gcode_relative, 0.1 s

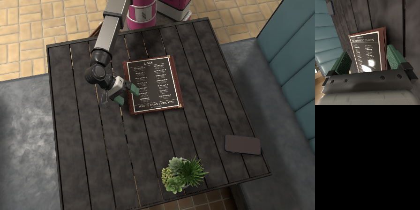R 710 457 85, -18 72 -67, 49 -52 -70, 94. Camera 1079 806 1144, -35 -19 -92, -53 85 3

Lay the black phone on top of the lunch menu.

G91 G1 X-5.2 Y22.7 Z1.6 A-0.4 B-2.3 C3.0 S93.8
